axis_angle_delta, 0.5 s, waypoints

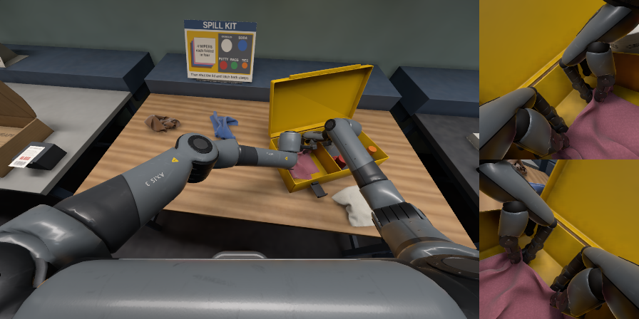R 614 -316 34, -15 11 -98, 84 54 -7, 0, tips 16 38 123, 24 53 126, 6 54 123, -14 43 56. L 588 -230 35, -7 -16 -98, -100 5 6, 0, tips 17 -36 124, 24 -53 126, 6 -53 124, -14 -43 56. Base. Head 0 55. Camera 123 0 659, 57 0 -82, 0 -100 0

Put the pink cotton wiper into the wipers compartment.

right position: -0.1 -0.2 0.2; rotation: -0.63 -0.78 0.07 0.2; gripper: 2.1; thumb: 0.1 -1.1 0.0; index: 0.1 1.5 0.0; middle: 0.0 1.3 0.1; ring: 0.0 -0.2 1.0
left position: -0.2 0.1 0.1; rotation: 0.54 -0.84 0.02 0.2; gripper: 2.1; thumb: 0.0 0.9 -0.1; index: 0.1 -1.4 0.0; middle: 0.0 -1.4 0.0; ring: 0.0 0.3 0.8
base: 0.0 0.0 0.0
